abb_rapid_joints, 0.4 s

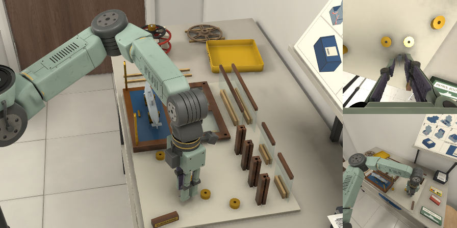R joints -36 105 86 112 74 88 -98, 646 -169 50, 0 0 -100, 37 -93 0, 24. Torso joints 565. Base. Camera 458 -913 891, 16 76 -62, 98 -20 0
MoveAbsJ [-35.6,105.1,86.3,111.9,74.5,87.8,-97.9], vmax, fine, tool0;
g_MoveTo 23.7;
Set_torso [565.4];
Set_base [0.0,0.0,0.0];

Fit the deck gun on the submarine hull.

MoveAbsJ [-35.6,104.3,87.6,112.4,75.7,86.7,-98.1], vmax, fine, tool0;
